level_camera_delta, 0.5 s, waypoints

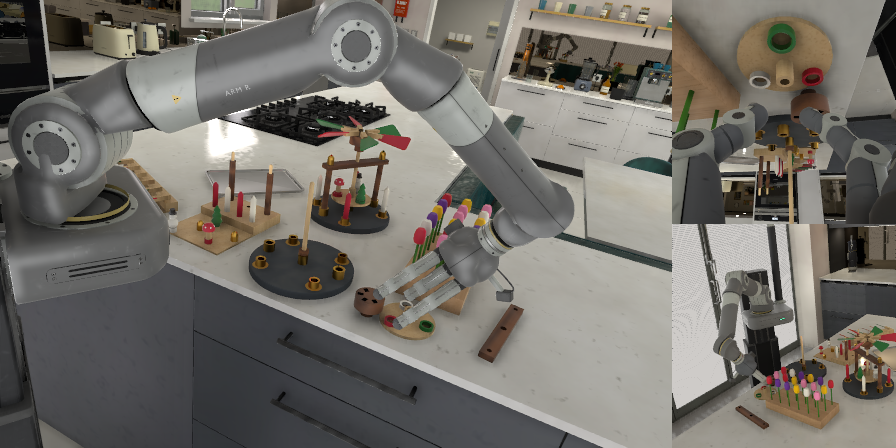R 234 482 777, -45 82 34, -64 -3 -77, 31, tips 0 -28 176, 30 124 157, 0 26 178, -30 124 157. Base. Camera 569, 6 43 90, 99 -14 0

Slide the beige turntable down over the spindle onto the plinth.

R496507502500500501501t500500500i500500500m500500500r500500500 B500500500
